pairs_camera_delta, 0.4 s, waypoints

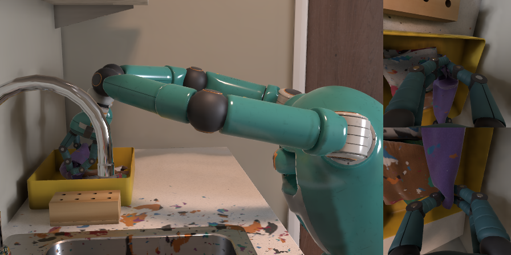R -320 65 1410, -38 92 13, -92 -35 -16, 0, tips 0 -8 144, 12 8 145, -12 8 145. L -300 102 1200, -39 91 13, -91 -36 -18, 0, tips 0 7 144, 12 -5 145, -12 -8 146. Base. Camera 412, -1 -98 -18

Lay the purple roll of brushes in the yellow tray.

R: position x=-26 y=+19 z=+1 rotation rx=+0.0 ry=-0.1 rz=+0.9 grip=+1 thumb thumb_x=+0 thumb_y=+10 thumb_z=-5 index index_x=+0 index_y=-9 index_z=-4 middle middle_x=+0 middle_y=-9 middle_z=-4 | L: position x=-26 y=+19 z=+1 rotation rx=-0.3 ry=-0.4 rz=+0.7 thumb thumb_x=+0 thumb_y=-11 thumb_z=-6 index index_x=+0 index_y=+7 index_z=-3 middle middle_x=+0 middle_y=+10 middle_z=-5 | base forward=+0 left=+0 turn_left=+0.0
